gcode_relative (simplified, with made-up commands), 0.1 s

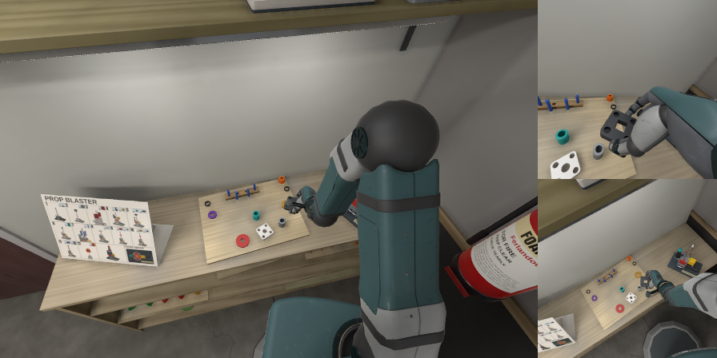R 491 181 197, 8 43 -90, 98 -19 0, 33, tips 16 14 124, 16 80 125, 6 45 63. Base. Head 11 51. Camera 15 187 927, 61 12 -78, 19 -98 0

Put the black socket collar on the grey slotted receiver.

G91 G1 X10.7 Y-23.6 Z10.4 A0.0 B0.0 C-2.6 S18.1
